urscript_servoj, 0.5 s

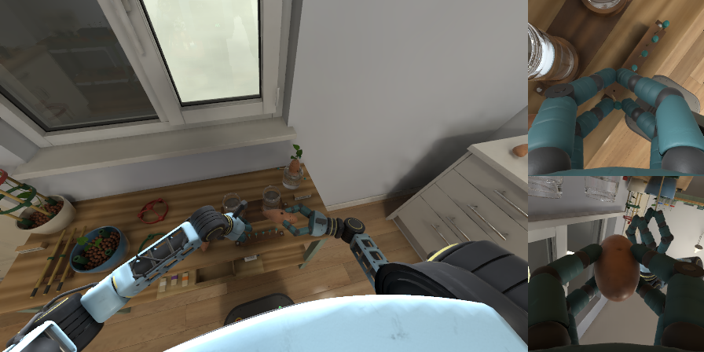R joints -23 16 9 91 116 -72 147, 369 -176 182, 47 88 0, -86 46 -21, 25, tips 19 -20 130, 19 21 131, -19 22 131, -19 -20 130. L joints 28 27 -65 109 33 -70 99, 391 -16 149, 23 -37 -90, -85 -53 0, 0, tips 18 6 130, 19 -7 130, -19 -9 131, -19 13 131. Torso joints 832. Base. Camera 125 -21 767, 60 -17 -78, -27 -96 0
servoj([-0.4064, 0.2768, 0.1657, 1.5869, 2.0215, -1.2644, 2.5673]) # right
rq_move(198) # right
set_thumb([0.019, -0.020, 0.130]) # right
set_index([0.019, 0.021, 0.131]) # right
set_middle([-0.019, 0.022, 0.131]) # right
set_ring([-0.019, -0.020, 0.130]) # right
servoj([0.4932, 0.4773, -1.1422, 1.9034, 0.5726, -1.2143, 1.7356]) # left
rq_move(255) # left
set_thumb([0.018, 0.006, 0.130]) # left
set_index([0.019, -0.007, 0.130]) # left
set_middle([-0.019, -0.009, 0.131]) # left
set_ring([-0.019, 0.013, 0.131]) # left
set_torso([0.832])
set_base([0.000, 0.000, 0.0000])

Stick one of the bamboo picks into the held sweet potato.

servoj([-0.3773, 0.2548, 0.1224, 1.5919, 1.9795, -1.2541, 2.4972]) # right
rq_move(232) # right
set_thumb([0.018, -0.003, 0.125]) # right
set_index([0.020, -0.007, 0.118]) # right
set_middle([-0.018, -0.008, 0.117]) # right
set_ring([-0.018, 0.007, 0.117]) # right
servoj([0.7281, 0.2494, -1.0961, 2.0320, 0.7029, -1.6194, 1.9307]) # left
rq_move(254) # left
set_thumb([0.018, 0.004, 0.129]) # left
set_index([0.019, -0.003, 0.129]) # left
set_middle([-0.019, -0.003, 0.129]) # left
set_ring([-0.019, 0.007, 0.129]) # left
